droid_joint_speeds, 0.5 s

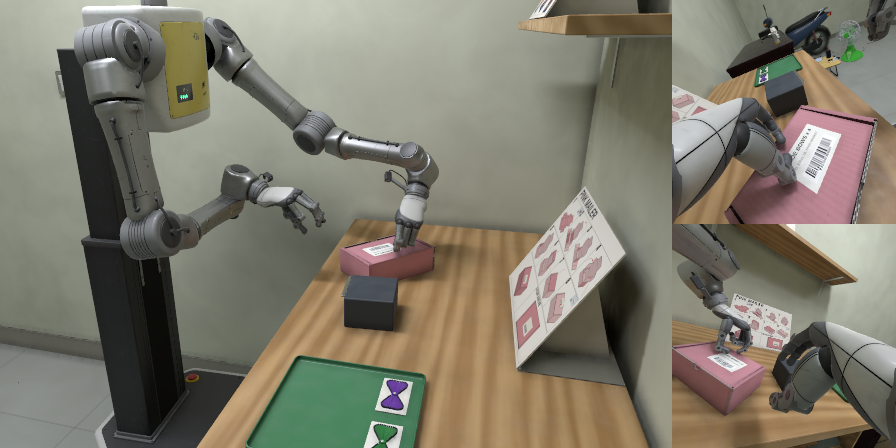R joints 11 14 -80 102 -59 -99 111, 428 -3 952, 61 3 -79, 71 -46 54, 53, tips 13 16 134, 26 85 135, 7 86 135, -11 43 71. L joints 44 12 -28 56 73 -79 -57, 643 52 877, -24 -8 -97, -10 99 -5, 7, tips 17 -34 122, 18 -68 123, 7 -47 79, -11 -43 71. Torso joints 901. Base. Camera 764 -1250 1430, -20 92 -35, 98 21 -1

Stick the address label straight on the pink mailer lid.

[0.00, 0.00, 0.00, 0.00, 0.00, 0.00, 0.00, 0.49, 0.000, 0.000, 0.000, 0.000, 0.000, 0.000, 0.000, 0.000, 0.000, 0.000, 0.000, 0.000, -0.01, 0.01, 0.01, 0.04, 0.00, -0.02, 0.02, 0.88, 0.000, 0.008, 0.003, -0.001, -0.006, 0.004, 0.000, 0.000, 0.000, -0.001, 0.000, 0.002, -0.001, 0.000, 0.000, 0.000]
